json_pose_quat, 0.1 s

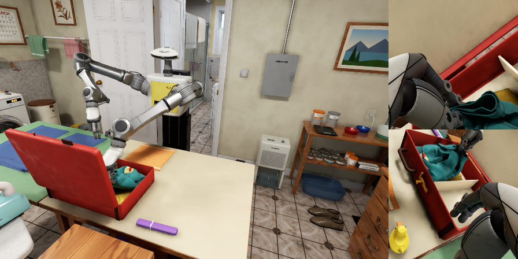R 578 -209 984, 0 0 -100, 79 61 0, 85, tips 10 0 134, 25 102 136, 7 102 135, -11 43 71. L 859 87 935, -1 1 -100, -100 2 1, 0, tips 16 -37 135, 26 -52 135, 7 -52 136, -11 -51 132. Base. Camera 1431 632 1497, -88 -27 -40, -31 95 4
{"right": {"position": [0.578, -0.209, 0.984], "rotation": [0.001, -0.441, -0.897, -0.001], "gripper": 0.085, "thumb": [0.010, 0.000, 0.134], "index": [0.025, 0.102, 0.136], "middle": [0.007, 0.102, 0.135], "ring": [-0.011, 0.043, 0.071]}, "left": {"position": [0.859, 0.087, 0.935], "rotation": [0.002, 0.700, -0.714, -0.007], "gripper": 0.000, "thumb": [0.016, -0.037, 0.135], "index": [0.026, -0.052, 0.135], "middle": [0.007, -0.052, 0.136], "ring": [-0.011, -0.051, 0.132]}, "base": [0.000, 0.000, 0.000]}

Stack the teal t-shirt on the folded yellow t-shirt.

{"right": {"position": [0.577, -0.209, 0.985], "rotation": [0.001, -0.441, -0.897, 0.000], "index": [0.026, 0.102, 0.136], "middle": [0.007, 0.102, 0.136], "ring": [-0.011, 0.043, 0.072]}, "left": {"position": [0.867, 0.087, 0.917], "rotation": [0.003, 0.699, -0.715, -0.008], "thumb": [0.019, -0.061, 0.126], "index": [0.022, -0.041, 0.131], "middle": [0.006, -0.045, 0.133]}}
